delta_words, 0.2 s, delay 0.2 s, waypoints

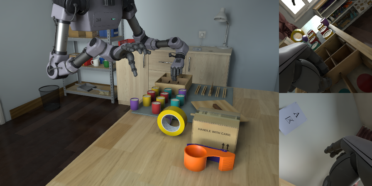R 1 200 892, 49 53 -69, 40 -84 -36, 96, tips 15 -12 123, 26 105 124, 5 106 125, -16 106 122, -40 102 103. L 223 425 1411, -1 99 -11, 44 10 89, 0, tips 15 -41 123, 21 -53 124, 5 -53 125, -12 -42 56, -28 -40 52. Base. Camera 496, -1 35 94, 100 2 0

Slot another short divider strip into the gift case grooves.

R right 0 cw 1 L down 2 tipaway 0t503478490i499511495m500512494r500500500l500500500 B500499500
